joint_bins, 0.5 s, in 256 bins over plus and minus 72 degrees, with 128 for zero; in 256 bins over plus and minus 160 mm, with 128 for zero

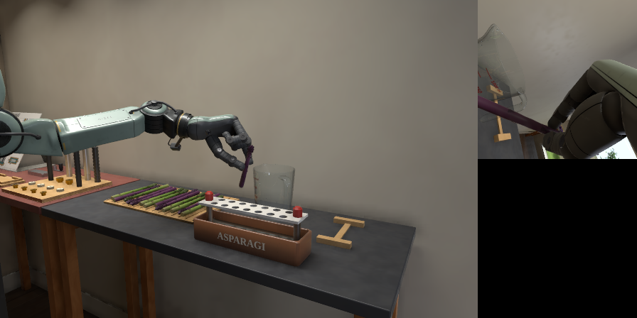R joints 59 0 100 -61 -48 28, 218 -558 189, -47 -57 -68, 30 -82 48, 1, tips 19 39 148, 22 64 150, 8 54 78, -13 51 69. Torso joints 771. Base. Camera -639 -500 354, 98 -5 -18, -5 -100 0

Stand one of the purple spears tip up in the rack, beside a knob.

150 123 129 129 172 100 0 128 128 128 128 128 128 128 128 128 128 128 128 128 128 128 128
